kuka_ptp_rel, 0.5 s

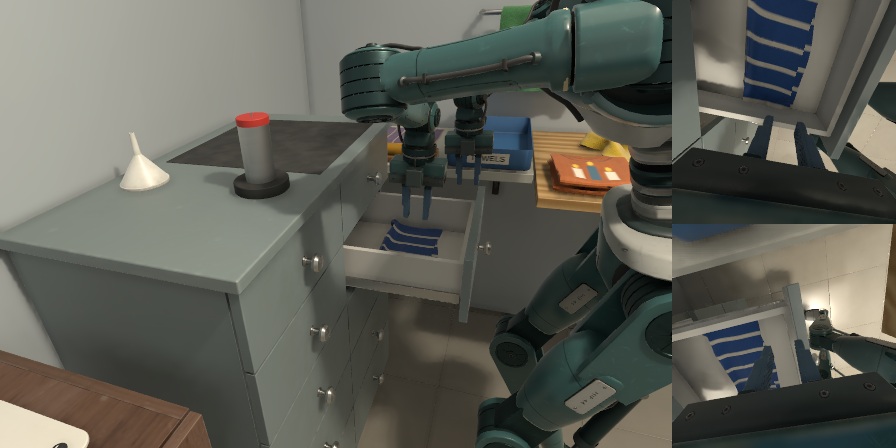R joints 80 72 -117 125 -112 64 -35, 295 -296 820, -6 1 -100, -100 -6 6, 30. L joints 81 2 -111 91 79 -69 6, 366 -61 828, 1 0 -100, -100 -5 -1, 30. Torso joints 426. Base. Camera 154 766 1251, 39 -79 -47, -91 -41 -6

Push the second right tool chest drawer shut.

R: PTP_REL {A1 -9.95, A2 5.45, A3 -4.82, A4 5.27, A5 -15.95, A6 -6.06, A7 6.39}
L: PTP_REL {A1 -0.02, A2 -0.03, A3 0.01, A4 -0.10, A5 0.05, A6 -0.01, A7 -0.09}
